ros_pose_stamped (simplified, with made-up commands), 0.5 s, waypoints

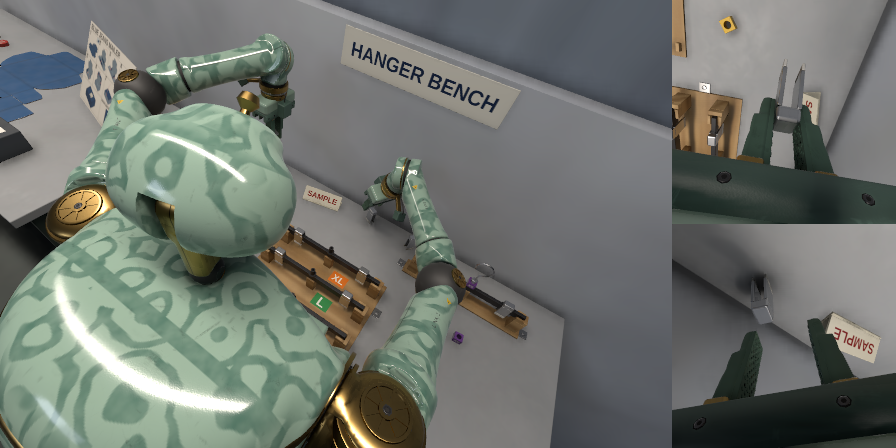R 654 -7 94, 20 34 -92, -86 50 0, 42. L 557 294 242, 0 0 -100, 100 -2 0, 17. Base. Camera 1 -184 751, 59 26 -76, 54 -83 14
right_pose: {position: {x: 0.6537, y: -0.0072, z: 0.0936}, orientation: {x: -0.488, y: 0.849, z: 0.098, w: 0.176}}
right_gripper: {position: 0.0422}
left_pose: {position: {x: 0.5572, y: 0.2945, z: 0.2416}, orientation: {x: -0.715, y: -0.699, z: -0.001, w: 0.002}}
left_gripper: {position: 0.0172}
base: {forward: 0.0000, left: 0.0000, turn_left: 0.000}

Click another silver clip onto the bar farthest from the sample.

right_pose: {position: {x: 0.6773, y: -0.0075, z: 0.0530}, orientation: {x: -0.482, y: 0.853, z: 0.097, w: 0.176}}
left_pose: {position: {x: 0.5574, y: 0.2952, z: 0.2414}, orientation: {x: -0.715, y: -0.700, z: -0.002, w: 0.002}}
left_gripper: {position: 0.0004}
